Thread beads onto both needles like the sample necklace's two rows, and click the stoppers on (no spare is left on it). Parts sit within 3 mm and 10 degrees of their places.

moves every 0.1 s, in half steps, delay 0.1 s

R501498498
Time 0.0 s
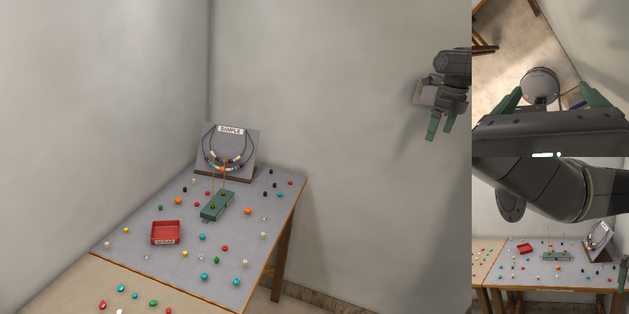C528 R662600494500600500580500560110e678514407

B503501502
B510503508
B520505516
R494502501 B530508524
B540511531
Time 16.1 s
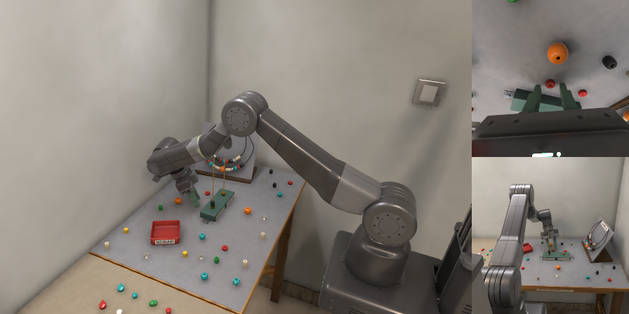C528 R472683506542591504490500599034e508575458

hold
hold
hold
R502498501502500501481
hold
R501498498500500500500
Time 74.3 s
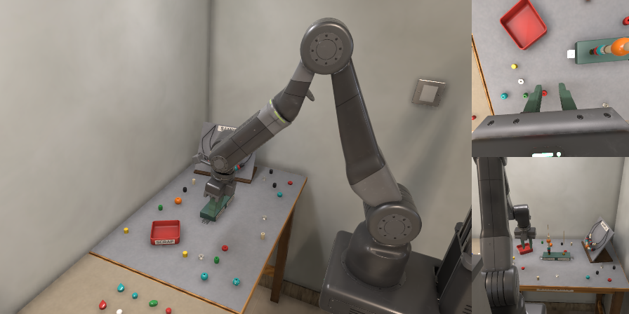C528 R488659460488599505541500591031e544526430

R472552421492500484500
R473554430494500488500
R478550443495500494500
R486542462
R494532481
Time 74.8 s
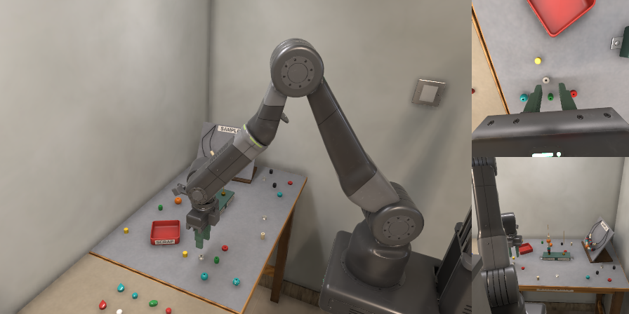C528 R481673441500600500541500591031e529536422

R499516494
R501504498
hold
hold
hold
hold
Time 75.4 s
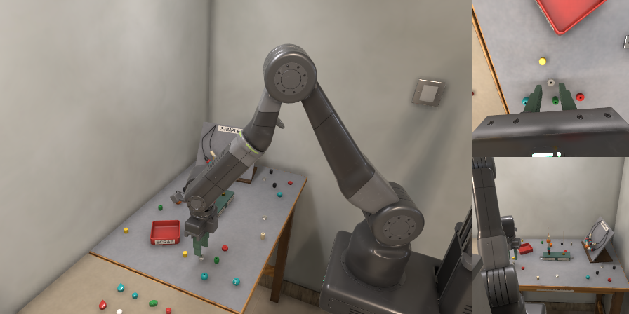C528 R480676440500600500541500591031e525539421

R502498501
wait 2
R502514504
R502528504
R500534503
R500530500
R503522500
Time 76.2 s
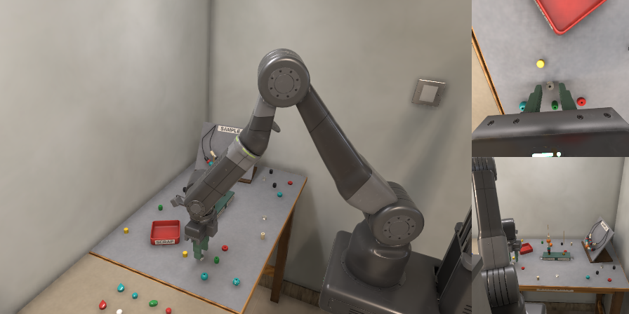C528 R480681440500600500541500591031e522542422

R503514500
R502506501
hold
hold
hold
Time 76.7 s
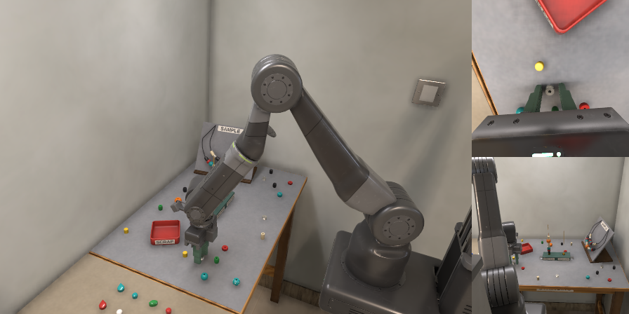C528 R480685440500600500541500591031e519544422

R503498500500500500481
hold
hold
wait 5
R501480506
R499458514
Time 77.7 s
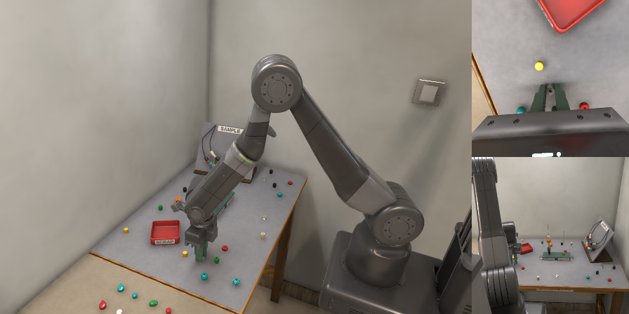C528 R480685440500600500541500591016e520544422

R500436533
R501422548
R502416557
R504416561
R505416564
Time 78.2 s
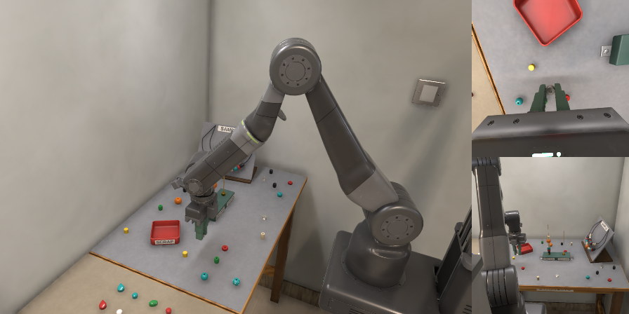C528 R480668449500600499541501591016e530535426

R506414565
R509416564
R509418564
R511418566
R512420567
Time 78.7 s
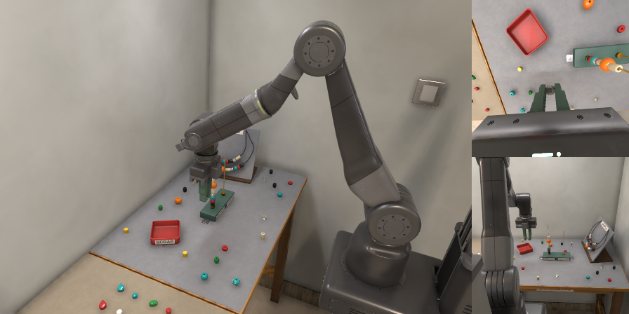C528 R481646467500600499541501591016e543527432

R515422569
R516428572
R517444573
R516462572
R511480558
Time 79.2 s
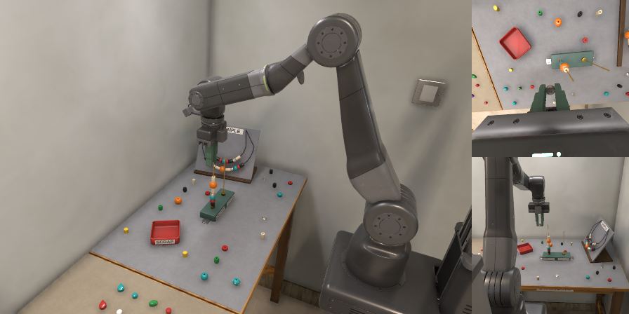C528 R485627486500600499541501591016e551524438

R507492540
R506498519
hold
hold
hold
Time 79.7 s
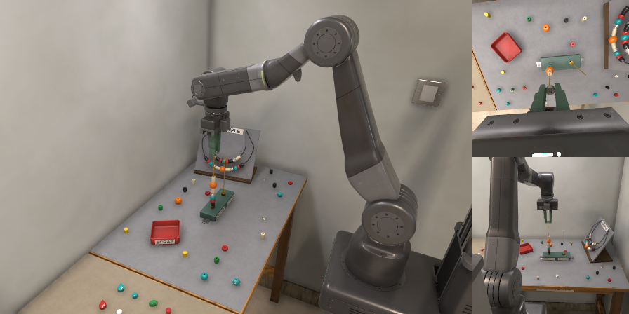C528 R486625495500600500541500591016e551525442

hold
hold
hold
R500500497
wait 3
R502502497
R502506497
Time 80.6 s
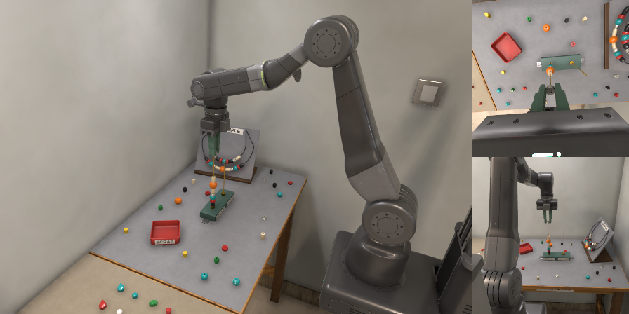C528 R486625495500600500541500591016e550525442

R501508498
R500510500
R501516498
R501522498
R501538498
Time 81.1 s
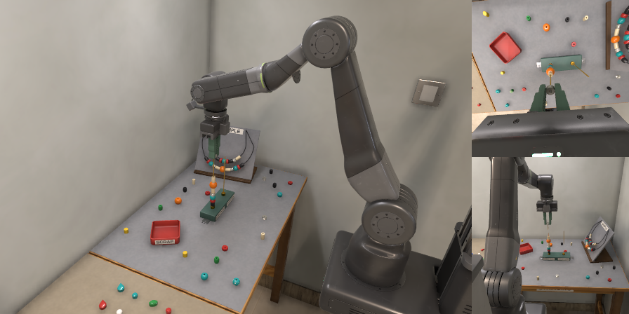C528 R486628495500600500541500591016e549526443

R501552498
R501556498
R501550498
R503538500
R501528498
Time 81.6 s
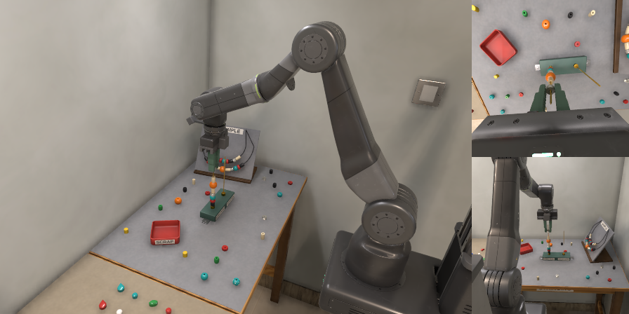C528 R486640495500600500541500591016e544530445

R501518498
R501510498
hold
hold
hold
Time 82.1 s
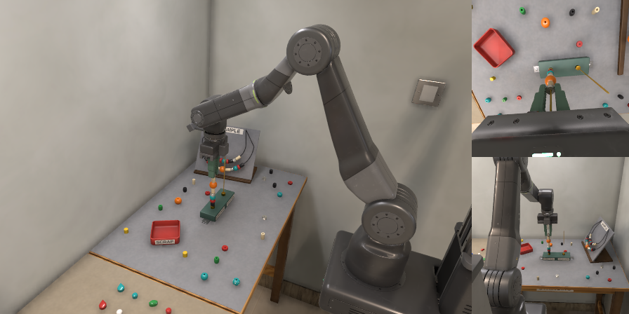C528 R486645495500600500541500591016e542531446

R501498498500500500519
hold
hold
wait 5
R520496487
R536496472
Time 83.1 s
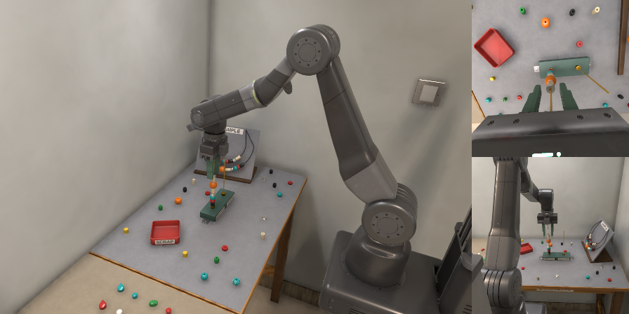C528 R486645495500600500541500591035e542531446

R544496445
R538504423
R524512405
R507520398
R496528396
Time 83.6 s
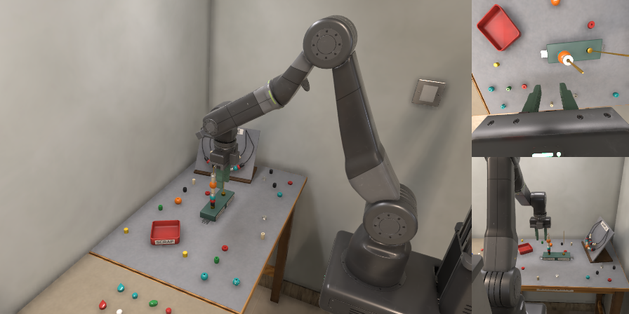C528 R495646479500600500541500591035e549525438

R490532397
R484536398
R480538400
R481542403
R480544404
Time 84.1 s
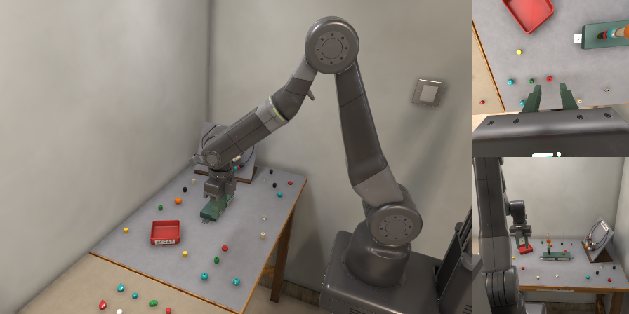C528 R491655452500600500541500591035e545525426

R480548407
R479550409
R481552418
R485550431
R491542453
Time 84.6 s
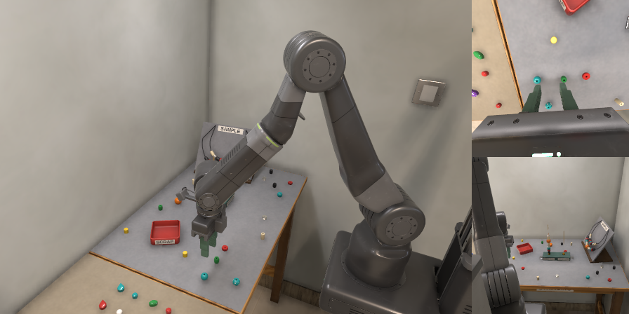C528 R486668427500600500541500591035e534532414

R495532474
R500516490
R501504498
hold
hold
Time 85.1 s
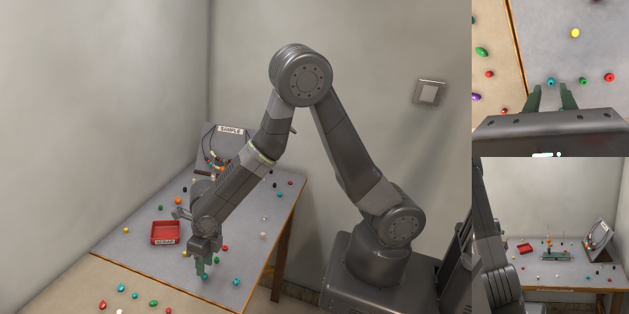C528 R484676420500600500541500591035e528537409

hold
hold
hold
R503498502
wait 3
R502514501
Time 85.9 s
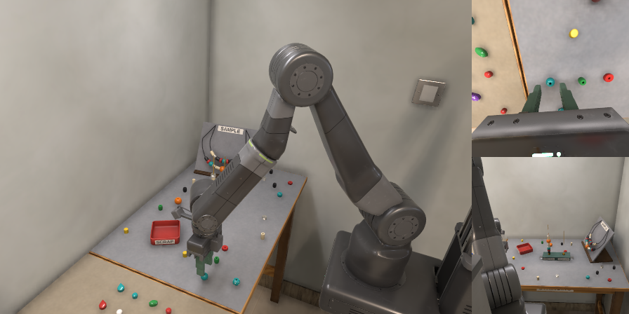C528 R484676421500600500541500591035e528536409

R502528501
R502534501
R502530501
R503522500
R503514500
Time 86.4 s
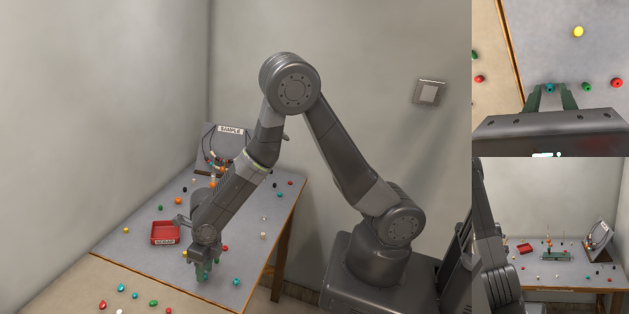C528 R484683421500600500541500591035e524541409

R503506500
hold
hold
R502498501502500501482
hold
hold
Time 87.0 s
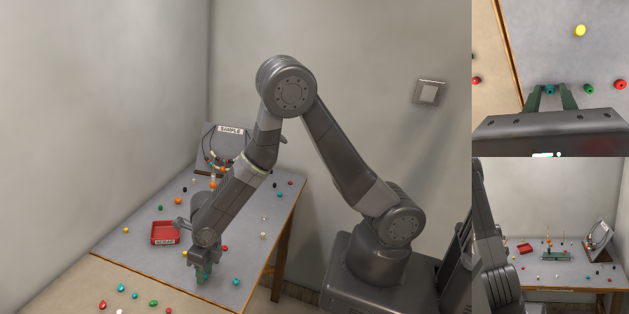C528 R484684421500600500541500591035e522542409

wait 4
R503498500500500500496
hold
hold
hold
R501480508
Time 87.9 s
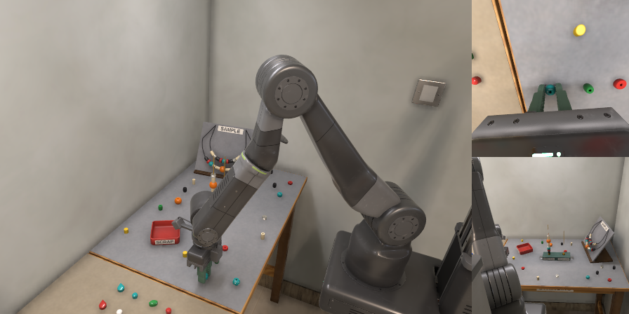C528 R484684421500600500541500591020e522542408

R503460520
R504440541
R504430561
R505426574
R505428579
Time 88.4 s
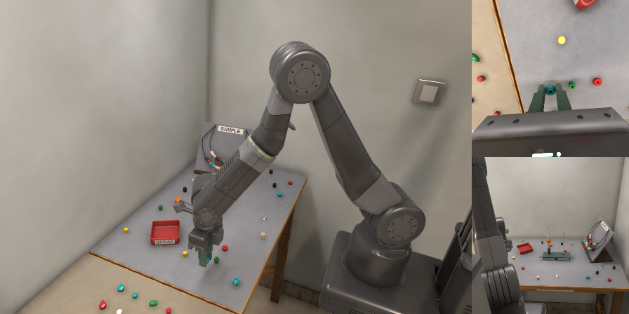C528 R484673429499600500541500591020e530535414

R505428579500500500500
R505428579
R505428579
R504430581
R504430581
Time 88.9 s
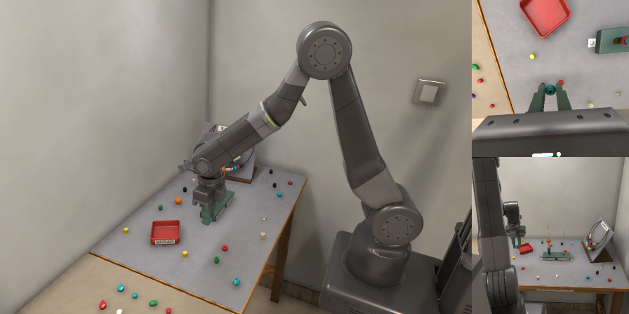C528 R485654450499600500541501591020e542527425

R504430581
R504430581
R506432582
R505434584
R506438585
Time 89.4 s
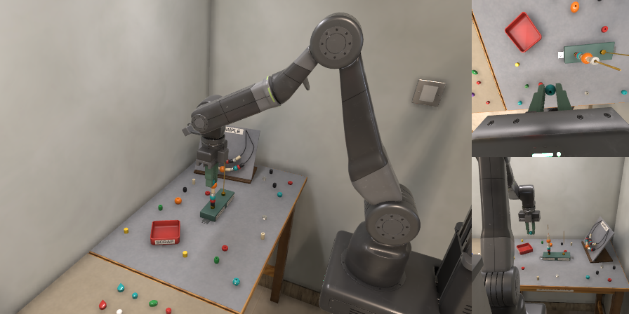C528 R486636472499600500541501591020e550523433

R506450582
R505462576
R504478561
R504492541
R503500520
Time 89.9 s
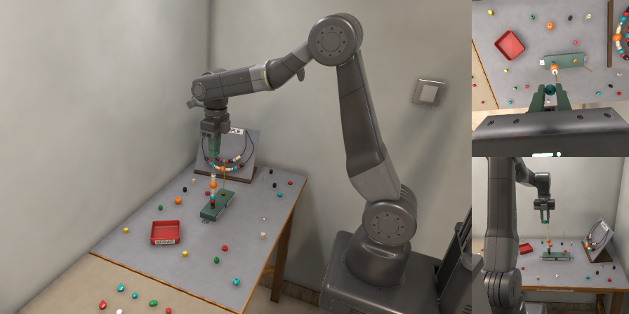C528 R486624492499600500541501591020e552524440

hold
R501498498
hold
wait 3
R500500497
hold
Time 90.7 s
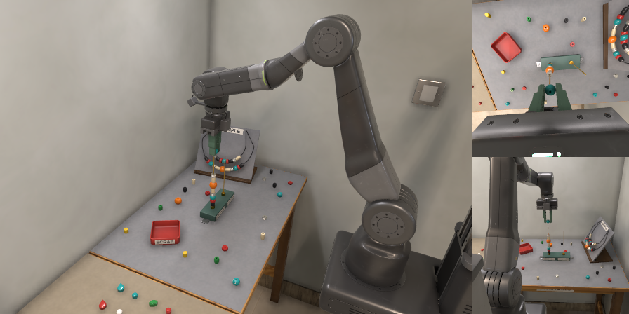C528 R486624495500600500541500591020e551525442

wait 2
R501502498
R501506498
R501508498
R501510498
R501514498
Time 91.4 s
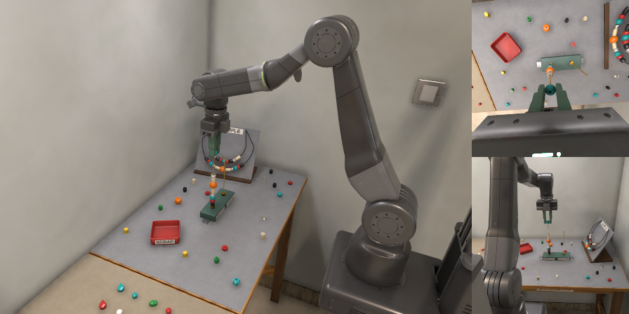C528 R486625495500600500541500591020e550525442

R501522498
R501538498
R501552498
R502552497
R502540497
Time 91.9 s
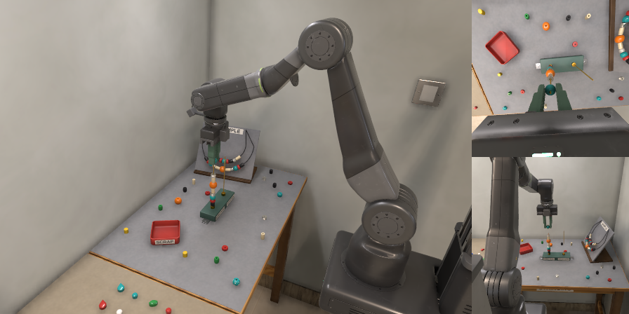C528 R486634495500600500541500591020e547528444

R503528500
R501518498
R501510498
R501506498
hold
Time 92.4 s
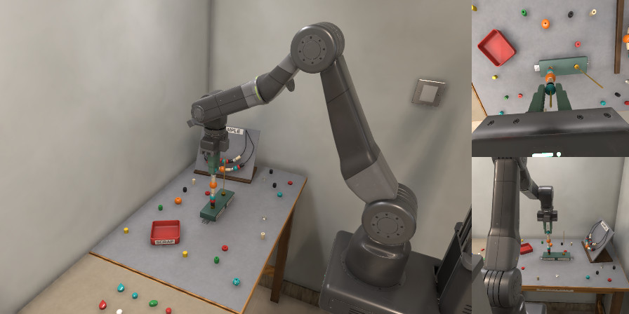C528 R486641495500600500541500591020e544530445

hold
hold
R501498498500500500515
hold
hold
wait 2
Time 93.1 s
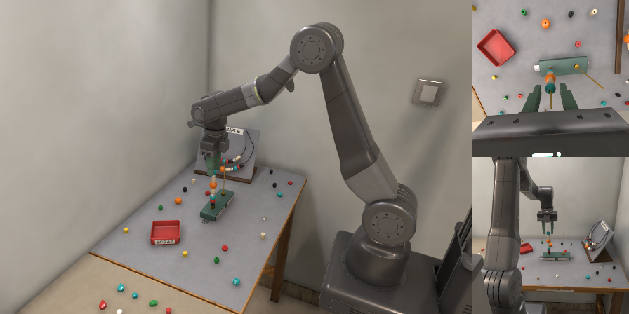C528 R486642495500600500541500591035e544530445

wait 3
R521498488
R541500476
R558508456
R563522437
R553538423
